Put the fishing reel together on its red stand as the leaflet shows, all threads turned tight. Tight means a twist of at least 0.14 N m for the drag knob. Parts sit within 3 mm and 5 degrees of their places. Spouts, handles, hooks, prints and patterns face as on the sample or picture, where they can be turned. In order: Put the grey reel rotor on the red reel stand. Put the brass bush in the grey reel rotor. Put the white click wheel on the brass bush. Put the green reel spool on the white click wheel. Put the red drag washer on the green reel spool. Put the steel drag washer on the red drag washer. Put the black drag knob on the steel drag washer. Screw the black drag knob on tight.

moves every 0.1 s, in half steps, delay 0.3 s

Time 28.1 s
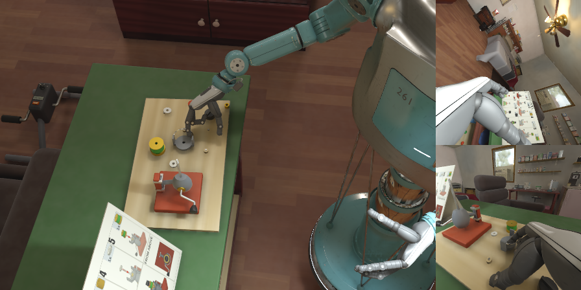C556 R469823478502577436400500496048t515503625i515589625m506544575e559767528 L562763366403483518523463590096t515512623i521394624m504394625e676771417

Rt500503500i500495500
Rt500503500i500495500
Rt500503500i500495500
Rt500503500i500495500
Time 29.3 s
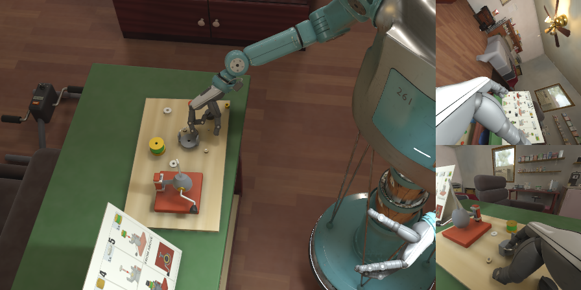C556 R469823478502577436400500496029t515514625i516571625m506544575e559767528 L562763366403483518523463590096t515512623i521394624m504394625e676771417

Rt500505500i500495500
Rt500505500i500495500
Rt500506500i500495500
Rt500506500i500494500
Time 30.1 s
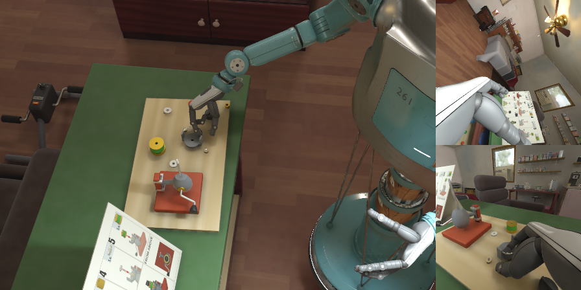C556 R469823478502577436400500496011t515526625i516560626m506544575e559767528 L562763366403483518523463590096t515512623i521394624m504394625e676771417

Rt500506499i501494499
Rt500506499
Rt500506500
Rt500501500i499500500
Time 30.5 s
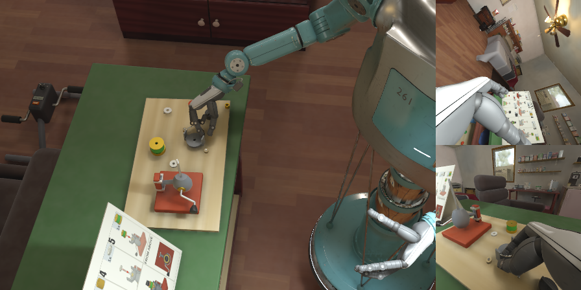C556 R469823478502577436400500496000t515533625i517553626m506544575e559767528 L562763366403483518523463590096t515512623i521394624m504394625e676771417

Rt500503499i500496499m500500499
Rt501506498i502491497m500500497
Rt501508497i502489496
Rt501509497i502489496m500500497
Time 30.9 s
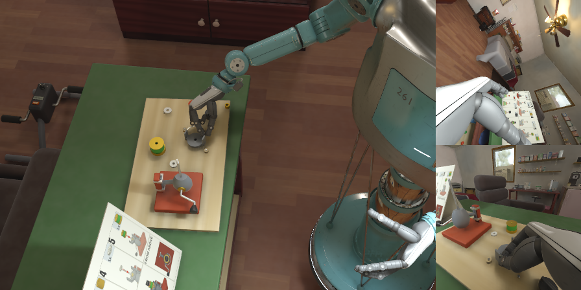C556 R469823478502577436400500496000t515536625i516552626m506544575e559767528 L562763366403483518523463590096t515512623i521394624m504394625e676771417

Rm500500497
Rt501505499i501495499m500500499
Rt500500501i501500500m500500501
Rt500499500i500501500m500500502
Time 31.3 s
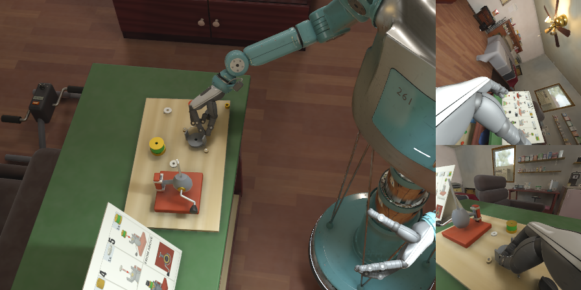C556 R469823478502577436400500496000t515537624i517549625m506544571e559767528 L562763366403483518523463590096t515512623i521394624m504394625e676771417

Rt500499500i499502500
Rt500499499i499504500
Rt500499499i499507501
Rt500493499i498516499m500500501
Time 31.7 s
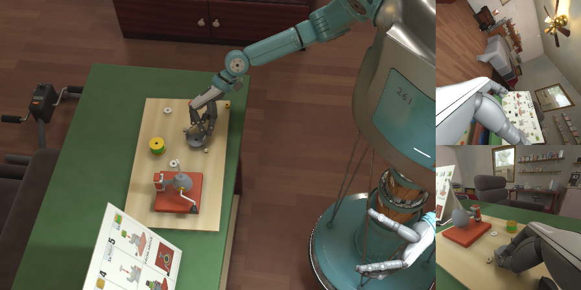C556 R469823478502577436400500496000t515533625i517549625m506544572e559767528 L562763366403483518523463590096t515512623i521394624m504394625e676771417

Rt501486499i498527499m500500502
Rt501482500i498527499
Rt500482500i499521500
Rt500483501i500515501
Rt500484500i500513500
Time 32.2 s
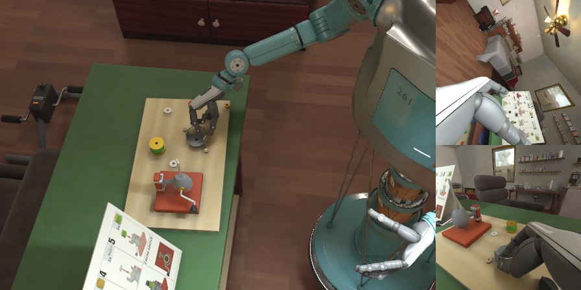C556 R469823478502577436400500496016t515524624i516566625m506544573e559767528 L562763366403483518523463590096t515512623i521394624m504394625e676771417

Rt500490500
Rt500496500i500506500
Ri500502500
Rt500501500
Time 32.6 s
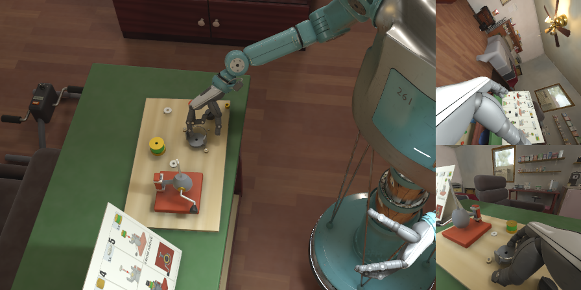C556 R469823478502577436400500496047t515504625i515588625m506544574e559767528 L562763366403483518523463590096t515512623i521394624m504394625e676771417

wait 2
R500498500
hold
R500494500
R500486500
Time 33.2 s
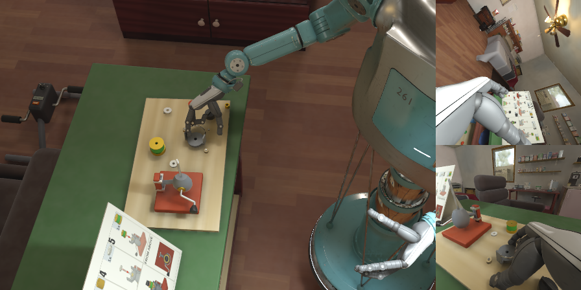C556 R469823478502577436400500496050t515503624i515591625m506544574e559766528 L562763366403483518523463590096t515512623i521394624m504394625e676771417

R500478500
R502476501
R500476500500502500500
R496476500500508500500
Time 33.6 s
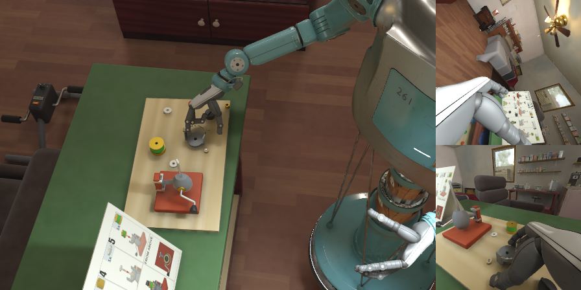C556 R469821478502577436400500496050t515503624i515591625m506544574e559766529 L562763366403483518523463590096t515512623i521394624m504394625e676771417

R494482499500512500500
R495490497500516500500
R493496496500518500500
R490500497500518500500
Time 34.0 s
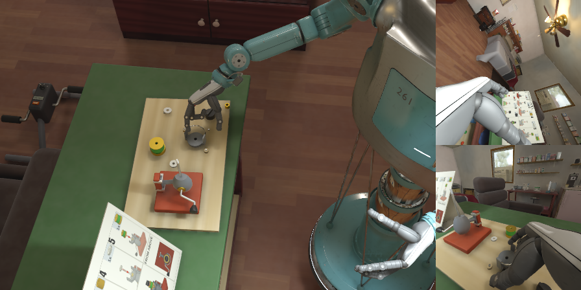C556 R468816478500577436400500500050t515503624i515591625m506544574e561766530 L562763366403483518523463590096t515512623i521394624m504394625e676771417

R490500497500518500500
R491500496500518500500
R493500496500520500500
R491500496500520500500
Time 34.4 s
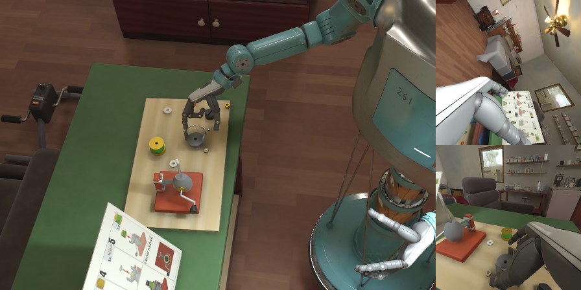C556 R467815478492577436401500512050t515503624i515591625m506544574e564770525 L562763366403483518523463590096t515512623i521394624m504394625e676771417

R492502498500518500500
R490500497500518500500
R493500496500518500500
R495500497500514500500e506508474
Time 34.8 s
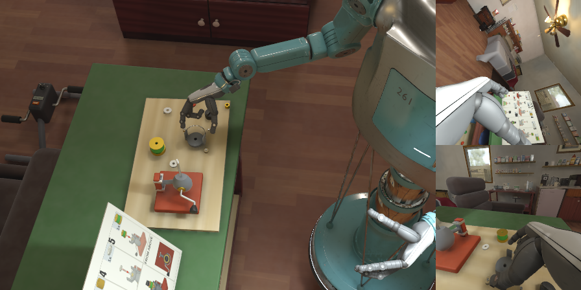C556 R464815477483577438404500526050t515503624i515591625m506544574e567774516 L562763366403483518523463590096t515512623i521394624m504394625e676771417

R496502498500510500500
R498500499
hold
hold
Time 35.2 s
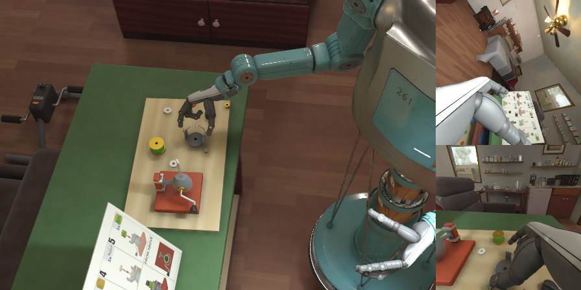C556 R463815477476577440407500537050t515503624i515591625m506544574e568776510 L562763366403483518523463590096t515512623i521394624m504394625e676771417

R500510500500494500500
R497520501500490500500
R496528503500492500500
R499532502500494500500
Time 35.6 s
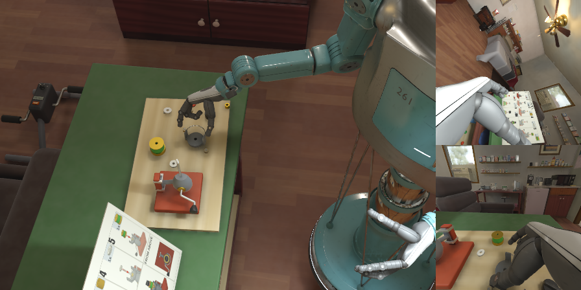C556 R463815476476576440408500538050t515503624i515591625m506544574e568776510 L562763366403483518523463590096t515512623i521394624m504394625e676771417

R500528500
R500520500
R500510500
R500504500
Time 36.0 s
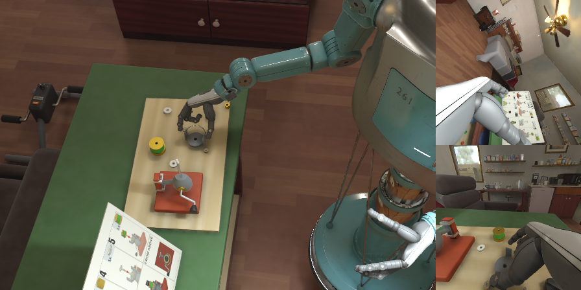C556 R462821477479577439405500533050t515503624i515591625m506544574e566775513 L562763366403483518523463590096t515512623i521394624m504394625e676771417

hold
hold
Rt500503500i500497500
Rt500505500i500495500
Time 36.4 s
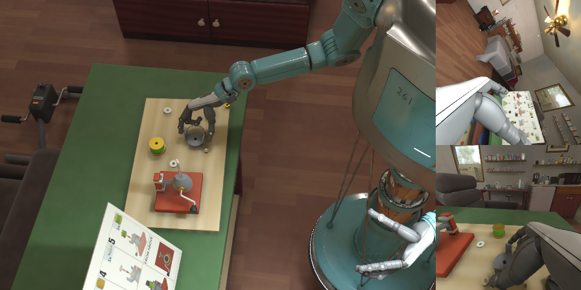C556 R462823477479576439405500533049t515503624i515591625m506544574e565775513 L562763366403483518523463590096t515512623i521394624m504394625e676771417

Rt500505500i500495500
Rt500505500i500495500
Rt500504500i500495500
Rt500504500i500495500
Rt500499500i500499500
Rt500504500i500496500
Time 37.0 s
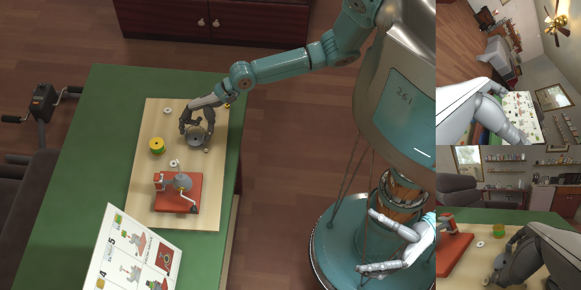C556 R462823477479576439405500533040t515509624i515584625m506544574e565775513 L562763366403483518523463590096t515512623i521394624m504394625e676771417

Rt501510500i501491500m500500497
Rt501514499i501487499
Rm500500497
Rt501514499i501486499m500500497
Rm500500497
Rm500500497
Rm500500497
hold
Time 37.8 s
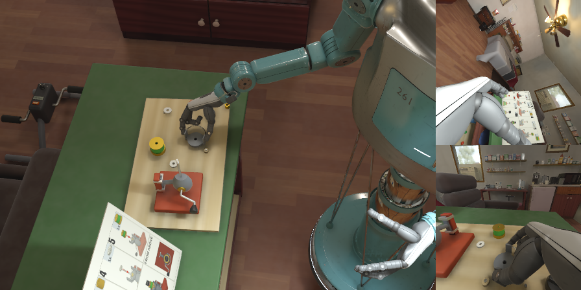C556 R462823477479576439405500533038t515510624i515582625m506544569e565775513 L562763366403483518523463590096t515512623i521394624m504394625e676771417

R500490500500502500500m500500497
R501472498500506500500
R502446496500512500500m500500497e517506488
R501416494500522500500e517504488
R501398485500532500500e511506483
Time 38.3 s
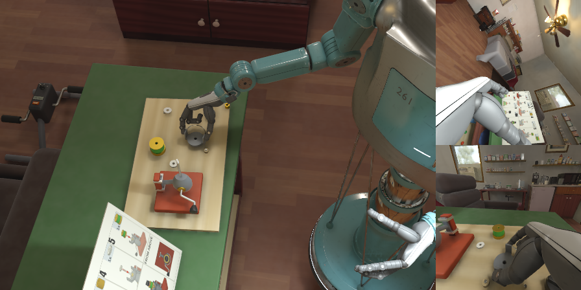C556 R462821477478576439406500534038t515510624i515582626m506544565e567775512 L562763366403483518523463590096t515512623i521394624m504394625e676771417

R501392476500536500500m500501499e497506474
R499396462500538500500e478508467
R496400449500540500500e456506458
R493410432500542500500e434504447
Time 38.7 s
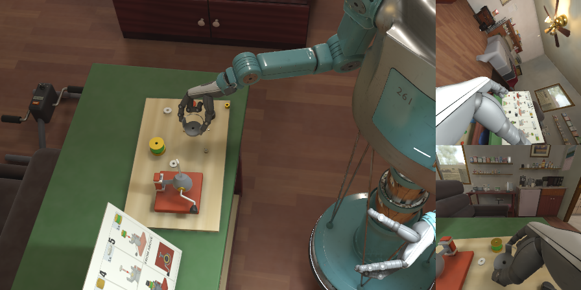C556 R462801474466577445415500553038t515510624i515582626m506544563e569776508 L562763366403483518523463590096t515512623i521394624m504394625e676771417

R492422418500544500500e418496435
R491438406500546500500e407488423
R491454397500546500500e404476410
R490472399501544498500e420470400
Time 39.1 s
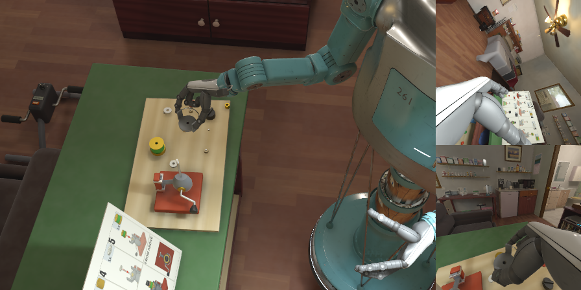C556 R461782460451576458435500576038t515510624i515582626m506545563e556777497 L562763366403483518523463590096t515512623i521394624m504394625e676771417

R489486405500538500500e447466391
R493494420500528500500
R497498443500520500500
R498502468500512500500
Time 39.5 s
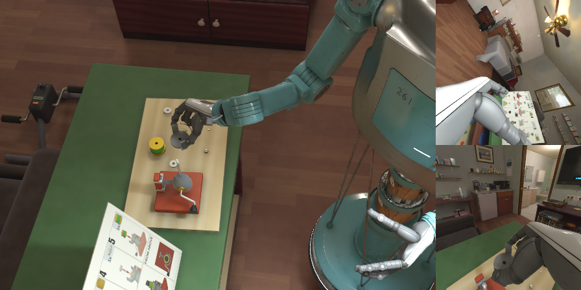C556 R458775440440577476462500593038t515510624i515582626m506545563e540771476 L562763366403483518523463590096t515512623i521394624m504394625e676771417

R500502487
hold
hold
hold
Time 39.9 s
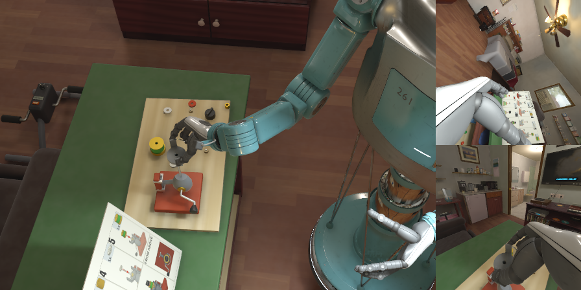C556 R457775432438576482472500596038t515510624i515582626m506545563e538768466 L562763366403483518523463590096t515512623i521394624m504394625e676771417

R497506501
R497514501
R498518499500502500500
R500522500500504500500
R501534498500512500500
